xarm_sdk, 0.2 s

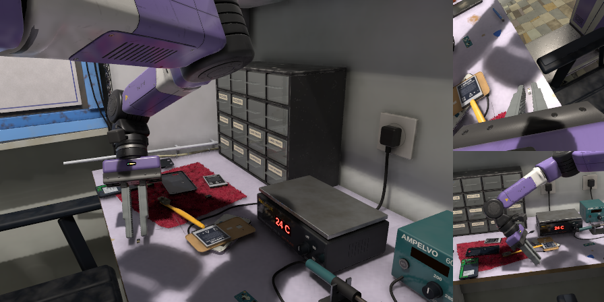R 523 371 22, -15 -56 -82, -97 26 0, 16. Camera 442 -221 367, 40 86 -31, 90 -44 -3
arm.set_servo_cartesian([522.8, 371.5, 22.3, -179.8, -35.2, -105.0])
arm.set_gripper_position(122)

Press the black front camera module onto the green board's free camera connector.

arm.set_servo_cartesian([524.1, 370.9, 36.2, -179.8, -34.0, -98.7])
